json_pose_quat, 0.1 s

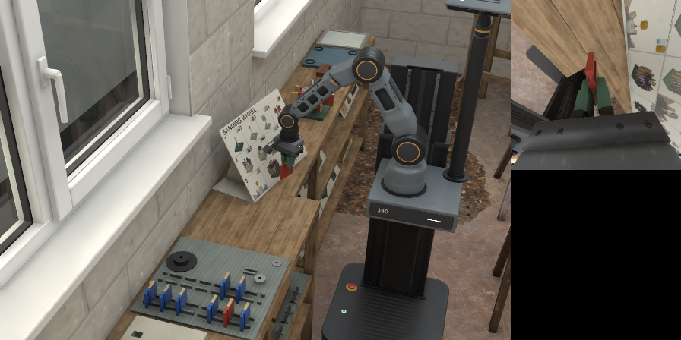R 85 -416 153, 0 -1 -100, -34 -94 1, 10. Base. Camera 2123 151 1437, -80 -27 -53, -32 95 0
{"arm": {"position": [0.085, -0.416, 0.153], "rotation": [0.003, 0.985, -0.174, 0.000], "gripper": 0.010}, "base": [0.000, 0.000, 0.000]}

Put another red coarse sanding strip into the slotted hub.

{"arm": {"gripper": 0.000}, "base": [-0.064, 0.000, 0.000]}
